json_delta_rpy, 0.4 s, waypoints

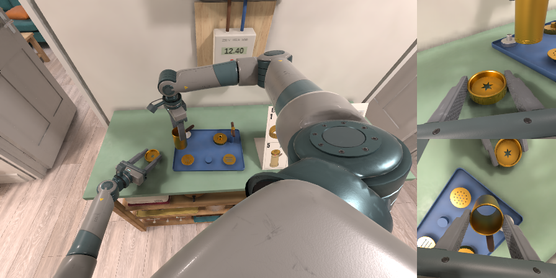R 581 -326 981, 0 0 -100, 97 -23 0, 62. L 651 -197 857, 33 -89 -31, -94 -34 0, 71. Base. Head -44 52. Camera 110 -56 1610, 44 -43 -79, -69 -72 0

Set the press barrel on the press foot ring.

{"right": {"position": {"x": 48.5, "y": 93.9, "z": 19.4}, "rotation": {"roll": -0.1, "pitch": 0.2, "yaw": 62.3}, "grip": 0.40}, "left": {"position": {"x": 0.1, "y": 0.2, "z": 0.3}, "rotation": {"roll": -0.1, "pitch": -0.1, "yaw": 0.0}, "grip": 0.47}, "base": {"forward": 0.1, "left": 0.1, "turn_left": 0.0}}
